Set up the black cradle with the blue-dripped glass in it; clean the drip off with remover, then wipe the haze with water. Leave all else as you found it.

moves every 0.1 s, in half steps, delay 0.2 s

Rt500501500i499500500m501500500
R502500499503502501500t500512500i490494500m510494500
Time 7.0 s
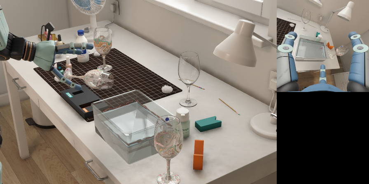C528 R452640573591535524524503403142t500418647i571541647m429541647e409568488

R504502500505508502500
R509504500509516504500t500511499i491495499m509495499
R512508500516522507500t500507499i491495499m509495499
R515508498518526508500t500506500i490495500m510495500
R517508497519528510500t500505500i490494500m510494500
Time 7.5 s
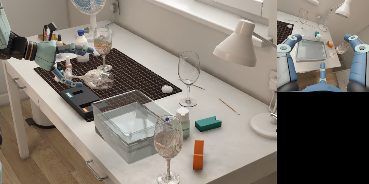C528 R454641573592536518516509402122t500431647i560534647m440534647e409568490

R518508499521530509500t500506500i489494500m511494500
R518510499521530509500t500507500i490494500m510494500
R518508499521530509500t500508500i490494500m510494500
R520508498521530509500t500508500i490494500m510494500
R520508498521530509500t500508500i490494500m510494500
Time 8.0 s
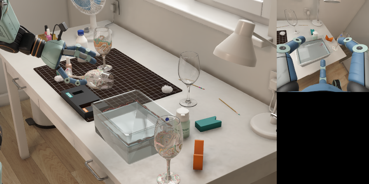C528 R458644572591542501488528405092t500441646i545526647m455526647e409568499

R518508499519530510500t500509500i490494500m510494500
R517508497519528510500t500510500i496497500m504497500
R517510497520530507500t500512500i496498500m504498500
R519508496520530507500t500511500i498499500m502499500
R520508498521530509500t500507499i488493497m512493497
